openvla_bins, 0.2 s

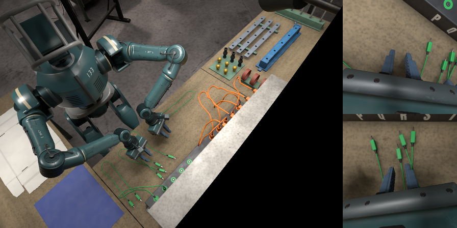R -120 223 1125, 51 61 61, -46 79 -40, 23. L -21 105 1169, 53 57 62, -37 82 -43, 23. Base. Camera 1134, -9 -50 -86

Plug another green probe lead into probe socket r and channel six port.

132 131 128 127 128 128 54 131 130 128 127 129 128 54 128 128 128
